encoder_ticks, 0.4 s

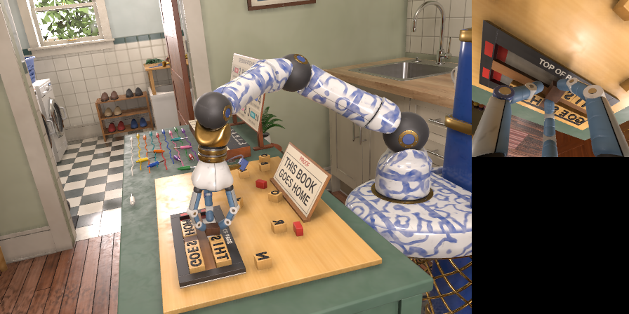R joints 26 56 74 80 -59 78 -44, 588 115 57, 14 -1 -99, -2 100 -1, 29, tips 0 -21 144, 21 9 146, -21 10 146. Torso joints 413. Base. Camera 645 862 480, -16 -92 -35, -97 21 -11
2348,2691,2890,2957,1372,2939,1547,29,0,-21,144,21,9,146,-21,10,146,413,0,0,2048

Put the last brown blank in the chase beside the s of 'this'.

2359,2692,2890,2977,1372,2918,1561,14,0,-22,145,15,9,144,-15,9,144,413,0,0,2048
